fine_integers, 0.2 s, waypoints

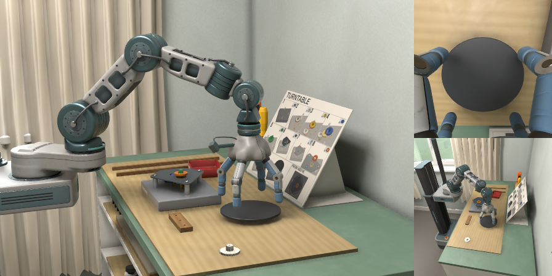R 575 -356 69, 0 0 -100, 71 70 0, 141, tips 0 -79 157, 81 0 158, 0 81 158, -81 0 158. Base. Camera -41 -1891 578, 30 93 -21, 95 -32 -2
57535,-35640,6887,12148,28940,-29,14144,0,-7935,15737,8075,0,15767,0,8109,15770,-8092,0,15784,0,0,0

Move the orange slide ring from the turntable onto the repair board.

56166,-33583,9103,12144,28949,30,10385,0,-5834,15730,6244,0,15757,0,6251,15764,-6363,0,15777,22,0,-5
